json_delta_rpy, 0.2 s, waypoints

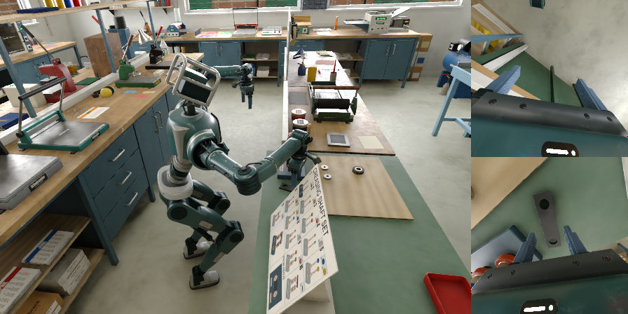R 391 -403 63, 1 0 -100, -73 -69 0, 55. L 412 284 161, 0 0 -100, 0 100 0, 110. Base. Camera -134 -1245 807, 24 81 -54, 95 -31 -4

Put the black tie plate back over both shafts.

{"right": {"position": {"x": 0.0, "y": 0.0, "z": -12.0}, "rotation": {"roll": 0.0, "pitch": 0.0, "yaw": -0.2}}, "base": {"forward": -0.1, "left": 0.2, "turn_left": 0.0}}
